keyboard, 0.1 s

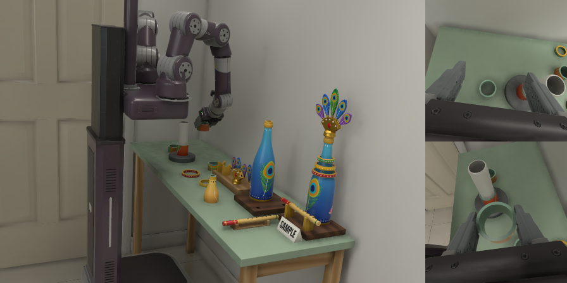R -10 445 2003, -34 63 70, 90 0 44, 56. L -161 431 2233, 68 70 24, 34 -1 -94, 94. Base. Camera 1356, 2 25 97, 100 -7 0

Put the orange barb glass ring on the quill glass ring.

R> a11 r4 w14 q4 x10
